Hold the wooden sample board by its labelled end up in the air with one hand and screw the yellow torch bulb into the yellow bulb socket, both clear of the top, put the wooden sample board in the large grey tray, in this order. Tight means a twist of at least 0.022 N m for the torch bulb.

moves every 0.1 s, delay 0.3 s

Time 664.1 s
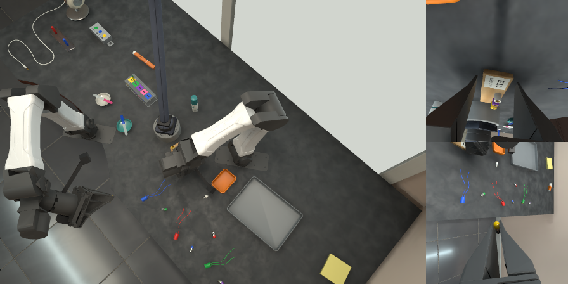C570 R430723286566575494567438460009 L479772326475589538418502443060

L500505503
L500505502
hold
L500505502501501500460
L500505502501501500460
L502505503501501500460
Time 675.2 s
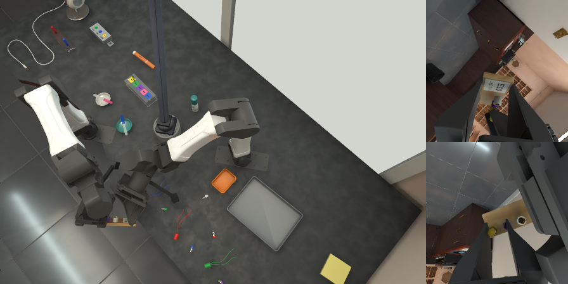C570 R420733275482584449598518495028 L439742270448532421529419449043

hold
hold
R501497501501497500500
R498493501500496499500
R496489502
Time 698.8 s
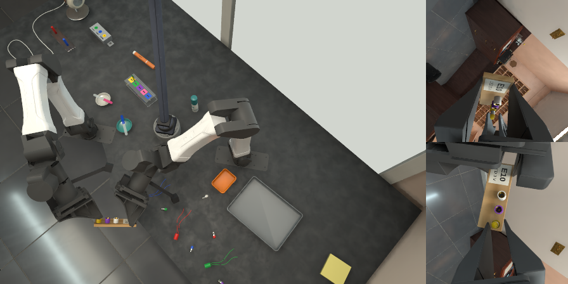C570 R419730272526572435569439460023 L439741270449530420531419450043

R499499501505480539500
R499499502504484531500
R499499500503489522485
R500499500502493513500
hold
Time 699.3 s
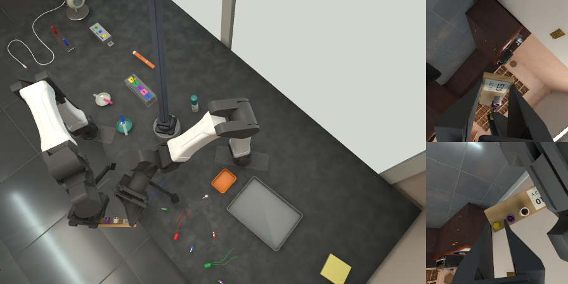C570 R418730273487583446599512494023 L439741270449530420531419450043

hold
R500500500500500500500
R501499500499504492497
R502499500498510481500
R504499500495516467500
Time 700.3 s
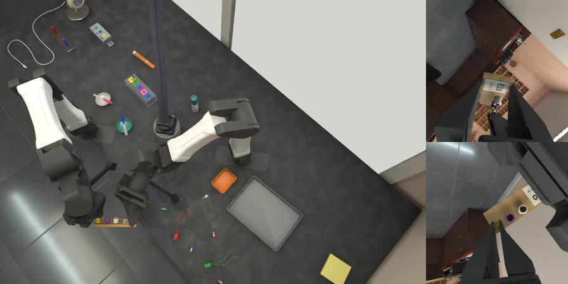C570 R418730273501583445597486479009 L439741270449530420531419450043

R503494498491526448500
R502495499491526448500
R501495499492523453500
R501496500493521459500
R500497501494516468500
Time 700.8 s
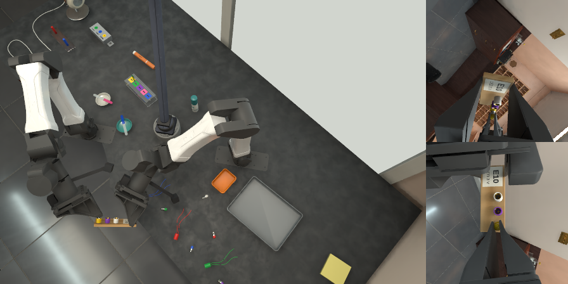C570 R420731272536558427535419453009 L439741270449530420531419450043

R499497501496512477514
R499498501497507487500
R499498502498503494500
hold
hold
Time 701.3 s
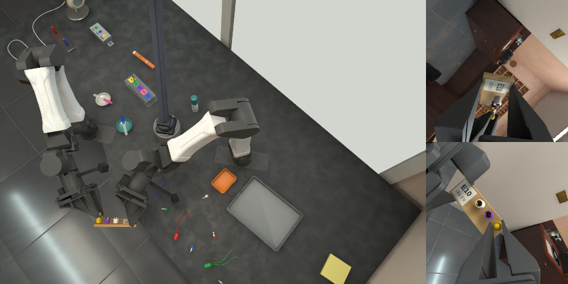C570 R420730272537530412473413458023 L439741270449530420531419450043

R500500501
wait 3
R500501500502495510500
R501501500503488522500
R501498499505481535500
R499497497506477543500
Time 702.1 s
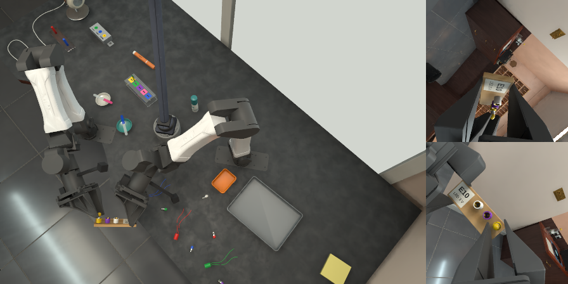C570 R420730272537529412471413460023 L439741270449530420531419450043

R498498499506475547500
R497500501507474550500
R498501503507474550500
R499500503508473551500
R498500503508474551500
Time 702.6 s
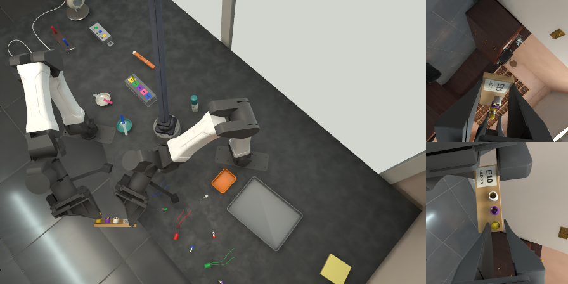C570 R420730272534561429545423455023 L439741270449530420531419450043

R498499502507474550500
R498499502506476545500
R498499502505479539500
R499499501504484531500
R499499500503489523486
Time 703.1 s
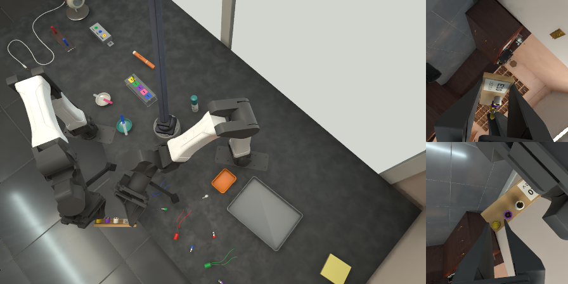C570 R419730273497584445598493484023 L439741270449530420531419450043

R500499499502494513500
R500500500501497506500
R501500500501499502497
hold
hold
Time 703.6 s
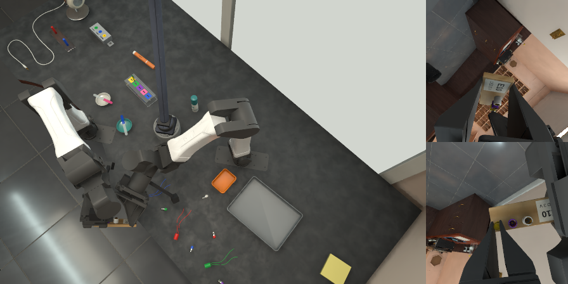C570 R418730273476581446595531504010 L439741270449530420531419450043

R500500500500500500500
R500500500499504492500
R501500500497509481500
R503499500495516466500
R504498500494522456500
R504497499493525451500
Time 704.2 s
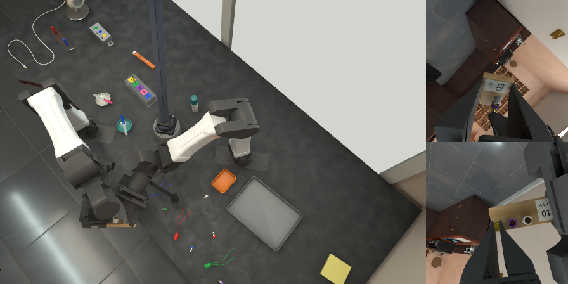C570 R418730273478582447597526501009 L439741270449531420530419450043

R504496499492526448500
R504495499491526448500
R503495498491526448500
R502495498491526448500
R502495499492526449500
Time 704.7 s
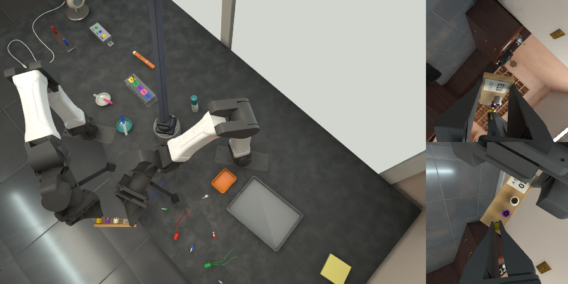C570 R419731273518578440581453464009 L439741270449531420531419450043

R501496499492524454500
R500497500493520459500
R499497500494516467500
R499497501496512477514
R499498501497507487500
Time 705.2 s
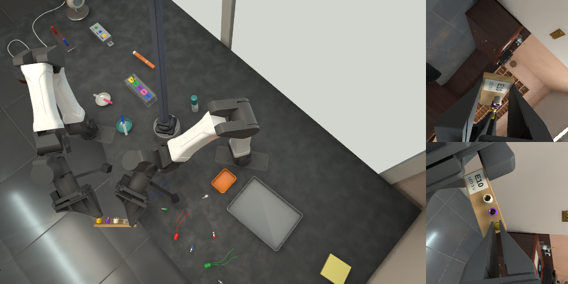C570 R420730272539543418501411454009 L439741270449530420531419450043

R499498502
R499498501499501498500
hold
hold
R500501500501495510500
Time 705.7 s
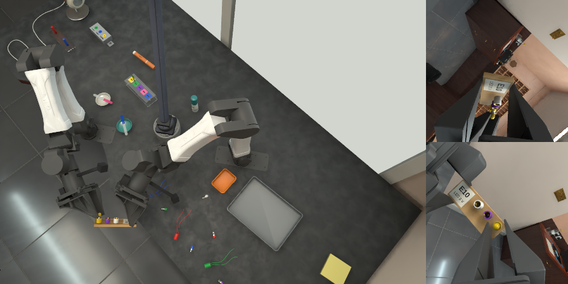C570 R420730272537529412471413460023 L439741270449530420531419450043

R500502500503489522500
R500499499505482535500
R499498497506478543500
R498498498507475548500
R497500501508474550500
R498500503508473551500
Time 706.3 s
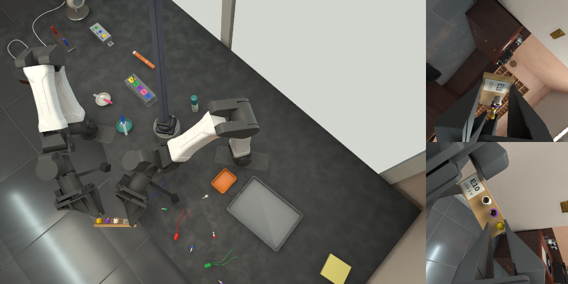C570 R420731272539543418500411454023 L439741270449530420531419450043

R498500503507473550500
R498500503507473550500
R498500503507474550500
R499499502506477546500
R499499501506479540500
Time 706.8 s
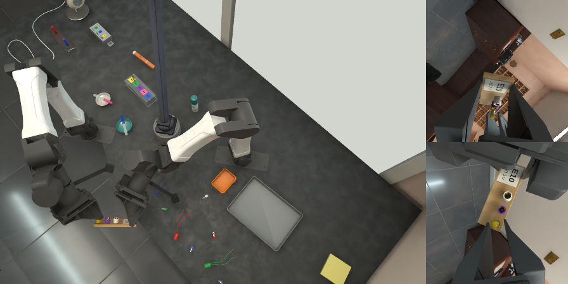C570 R419730272519577439581453465023 L439741270449530420531419450043

R499498501505484531500
R500499501503489522485
R500499500501493513500
hold
hold
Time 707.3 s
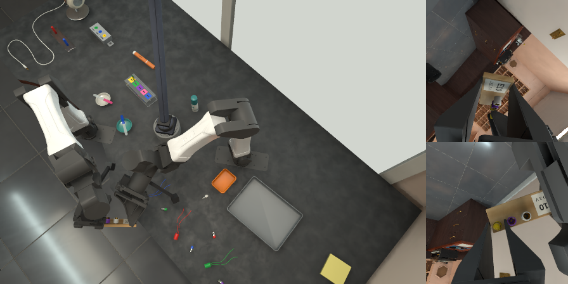C570 R418730273481583447598522499023 L439741270449531420531419450043

R500500499500500500500
R501499499499504492497
R502499500498510481500
R503499500495517466500
R504498499493522456500
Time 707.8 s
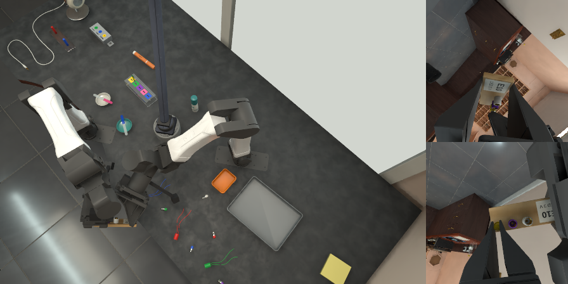C570 R418730273476581446595531504009 L439741270449531420530419450043

R505497499492524450500
R505496499492525448500
R504495499492526448500
R503495499492526448500
R502495499491526448500
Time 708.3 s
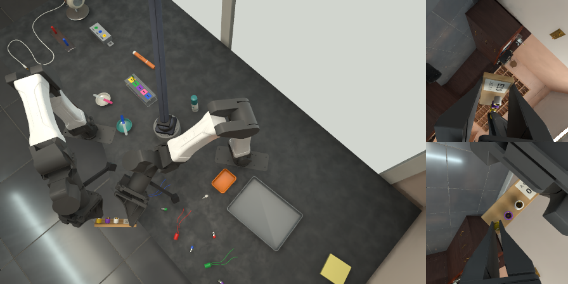C570 R419731273510581443591469472009 L439741270449531420530419450043

R502495499492526449500
R501496499493524453500
R500497500493521459500
R500497501494516468500
R498497501496512477514
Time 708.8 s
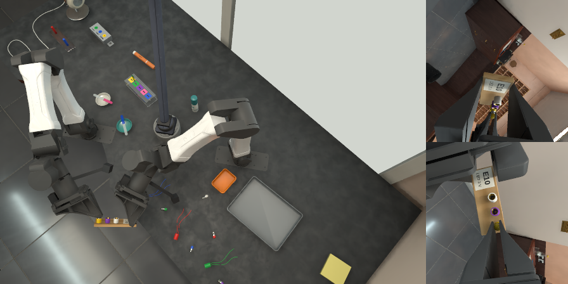C570 R420731272538550422516414452009 L439741270449530420531419450043

R499498501498507487500
R499498502
hold
hold
hold
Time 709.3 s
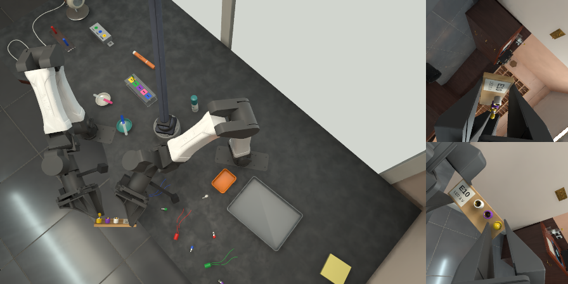C570 R420730272537529412471414459023 L439741270449530420531419450043

R500501500501495510500
R500501500503488522500
R501499499505481534500
R499498498506478542500
R498499499507475548500
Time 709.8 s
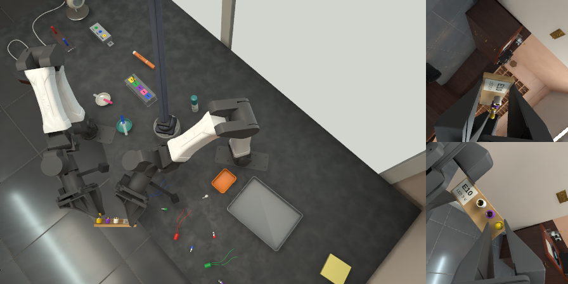C570 R420731272538534414480412457023 L439741270449530420531419450043

R497500501507474549500
R499501502507473551500
R499501503507473551500
R498500503507473551500
R497499503507474549500
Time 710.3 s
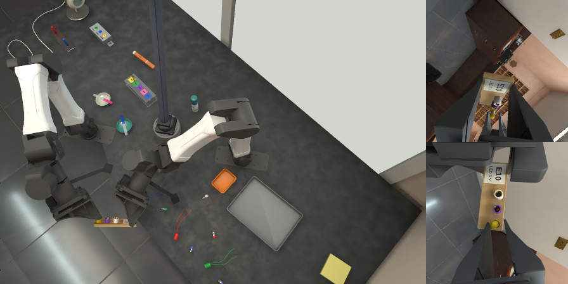C570 R419731272529569434561433457023 L439741270449531420531419450043

R498498502507476545500
R498498502506480539500
R499498501504484532500
R500499500503488523486
R500499499502493513500
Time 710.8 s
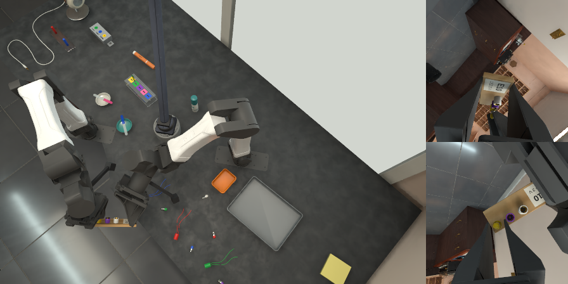C570 R418730273491584447599506491023 L439741270449531420531419450043

hold
R501500499500499502497
hold
hold
R500500499500500500500
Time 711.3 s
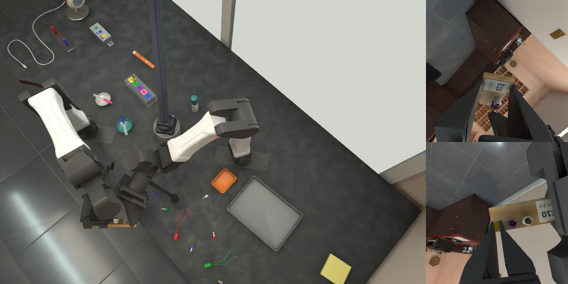C570 R418730273476581447595531505009 L439741270449531420530419450043

R501500500499505492500
R502499500497510481500
R503499501495516467500
R503498500493521456500
R504498500492525450500
R504497499492526448500
R504496499492526448500
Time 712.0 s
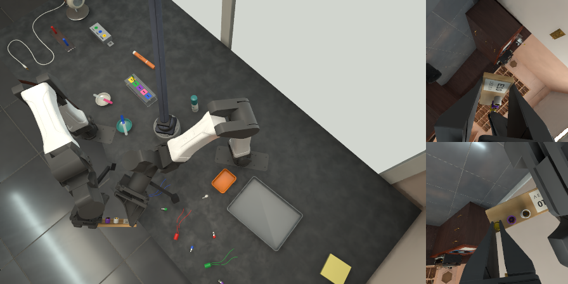C570 R418730273492584447599502488009 L439741270449531420530419450043

R503495499492526447500
R502495499492526448500
R502495499492526449500
R501496500492524454500
R500497500493521459500
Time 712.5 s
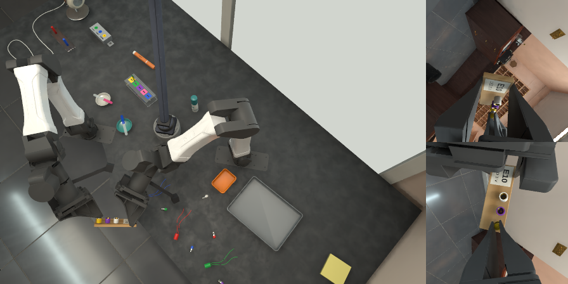C570 R419731272532566432552428455009 L439741270449531420530419450043

R499497501495516467500
R499497501496512476514
R499498501497507487500
hold
R500498501499501498500
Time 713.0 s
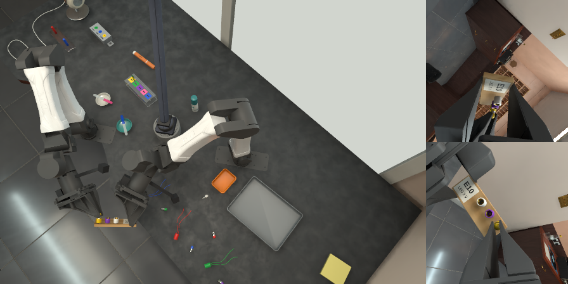C570 R420730272538533414479412457009 L439741270449531420530419450043

hold
hold
R500500501501495510500
R500500500503489522500
R501498499505482535500
R499496497505478543500
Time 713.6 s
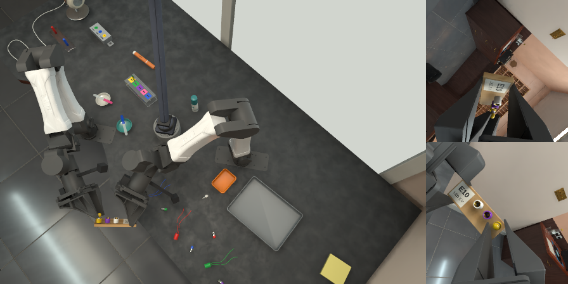C570 R420730272537529412471413459023 L439741270449531420530419450043

R498498499506474548500
R497500501507474549500
R499501503508474550500
R499501504508474550500
R498500503507473550500
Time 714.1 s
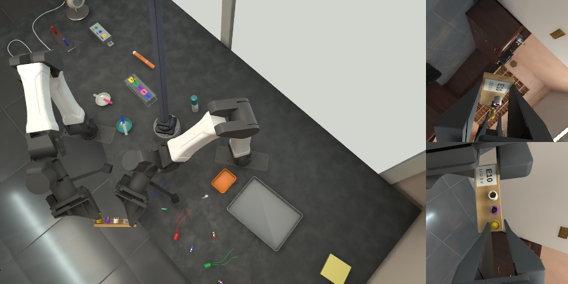C570 R419730272534562429545423455023 L439741270449531420530419450043

R498499502507474549500
R498499502506477546500
R499499502505479540500
R499499502505484531500
R500499500503489523485
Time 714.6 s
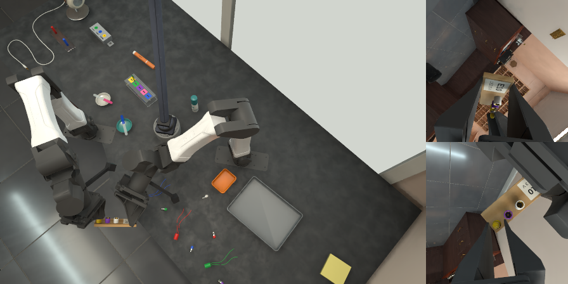C570 R419730273498584445598492484023 L439741270449531420530419450043

R500499499502494513500
hold
hold
R501500499500499500500
R501500500499504492497
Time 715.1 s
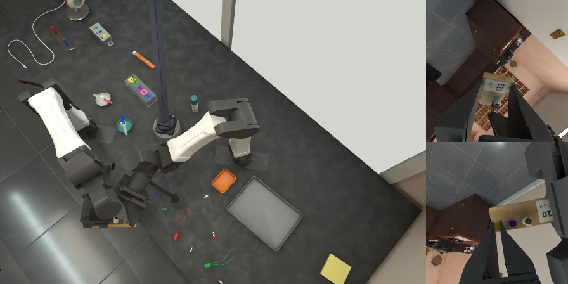C570 R418730273476581447595531504009 L439741270449531420530419450043

R503499500497509481500
R504499500495516466500
R505498500493521455500
R505497499492524450500
R505496499492525448500
R504495499492526448500
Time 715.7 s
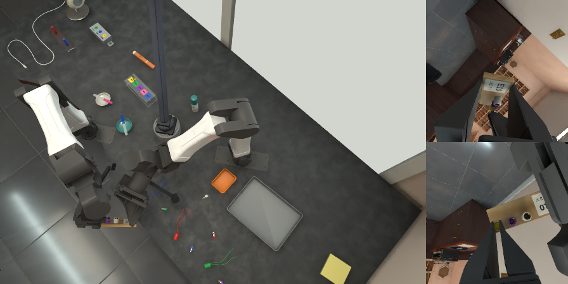C570 R418730273487584447599510492009 L440741270449531420530419450043

R503494499491526447500
R503494499491526448500
R502495499492526449500
R501496500493523454500
R501497501493520460500
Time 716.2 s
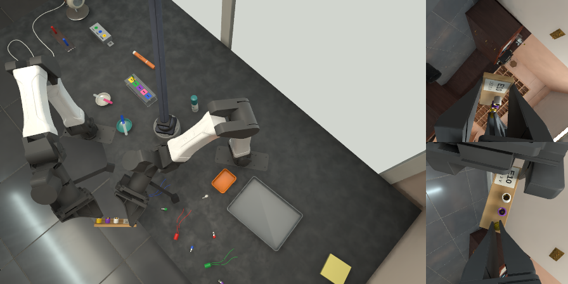C570 R419731272529569434561433457009 L439741270449531420530419450043

R501497501494516468500
R499496502496512477514
R500497502498506487500
hold
R500498501499501498500
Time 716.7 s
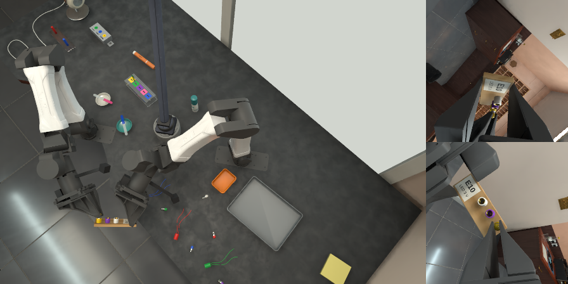C570 R420730272538534414482412457009 L439741270449531420531419450043

hold
hold
R500500501501495510500
R500500500503488522500
R500497499505481534500
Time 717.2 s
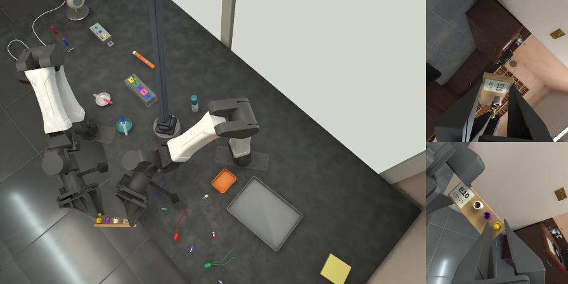C570 R420729272537529412470414459023 L439741270449531420530419450043

R498496498505477543500
R498498499506475548500
R497501501507474550500
R499501502508473550500
R499501503508473550500
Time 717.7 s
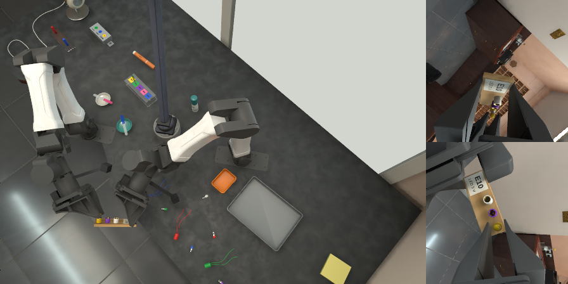C570 R420730272539550423518414453023 L439741270449531420530419450043

R498500503507474550500
R498499503507474550500
R498499502506476545500
R499499501505480539500
R499499501504485531500
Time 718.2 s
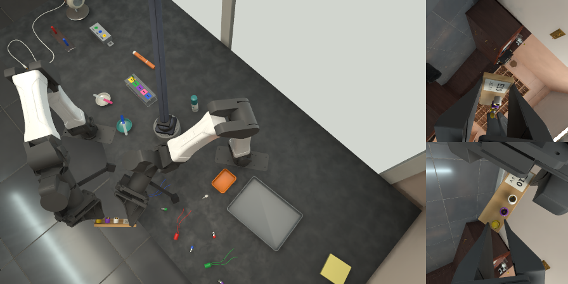C570 R419730273511581443591469472023 L439741270449531420530419450043

R500498500503488523485
R500499500502493513500
hold
hold
R501500500501500500497
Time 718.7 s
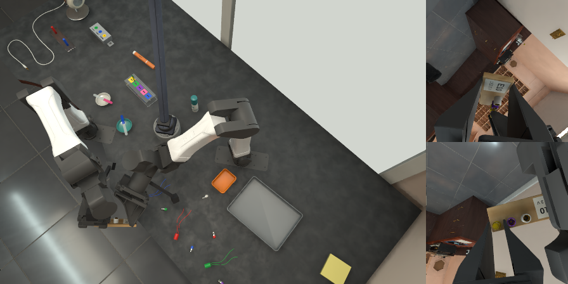C570 R418730273477581447596528502010 L439741270449531420530419450043

R501500500499504492500
R502500500498509481500
R504500500495516466500
R504499500494522455500
R505498499493525449500
R505496499492526448500
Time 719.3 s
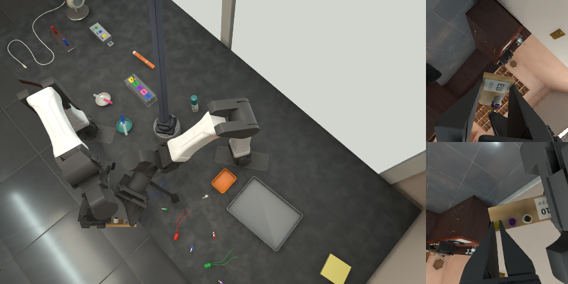C570 R418730273480583447597522499009 L439741270449531420530419450043

R505495499491526448500
R504494498491526448500
R503494499492526448500
R503494499491526448500
R502495499492524453500
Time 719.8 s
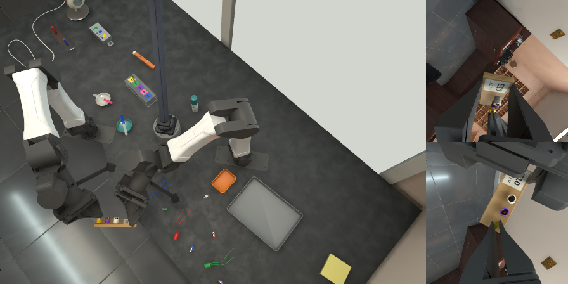C570 R419731273522575438575446461009 L439741270449531420530419450043

R501496500493520459500
R500496500494516468500
R500496501495512476514
R500496501497507486500
hold
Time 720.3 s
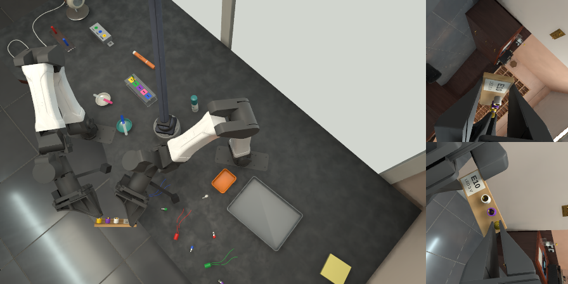C570 R420731272539541417494411454009 L440741270449531420530419450043

hold
R500499502
hold
hold
hold
R500500500501494510500
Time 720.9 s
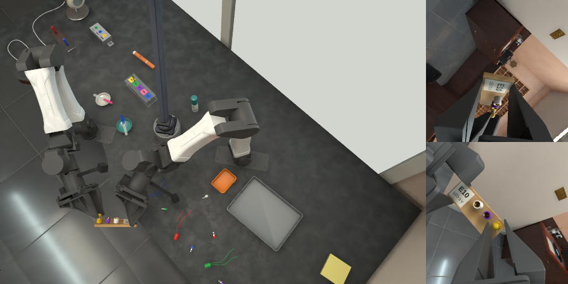C570 R420730272537529412470414459023 L440741270449531420530419450043

R501500500503488522500
R501499498504481534500
R499499497505477543500
R497500499506475548500
R497501501507474550500
R498501502507473551500
R499500503507473550500
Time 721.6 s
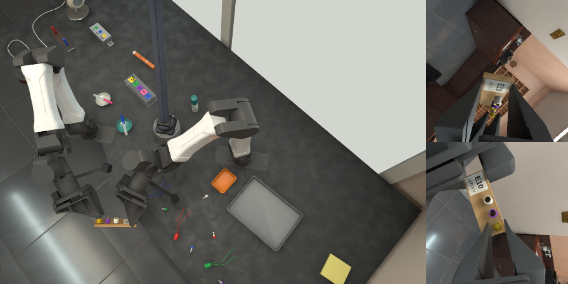C570 R420731272539550423517413453023 L440741270449531420530419450043

R498499503507473551500
R498499502507475550500
R498499502506477546500
R498499502505480539500
R499498501504484531500
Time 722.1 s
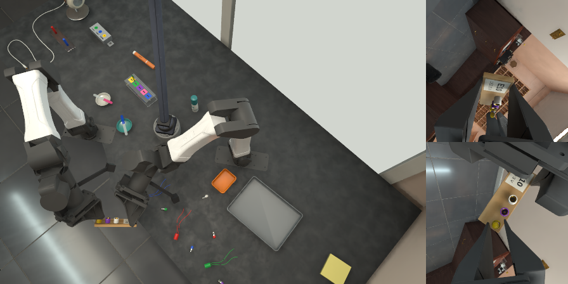C570 R419731272511581442591468473023 L440741270449531420530419450043

R500499500503488522485
R501499500502493513500
R501500500
R501500500501499503500
R501500500501500501497
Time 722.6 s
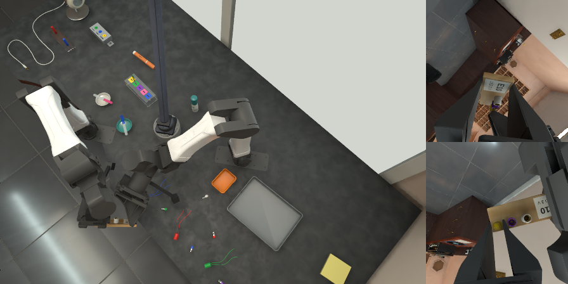C570 R418730273479581446596527503010 L440741270449531420530419450043

R501500500499504492500
R501499500498509481500
R504499501495516466500
R504498501494522455500
R505497500493525449500
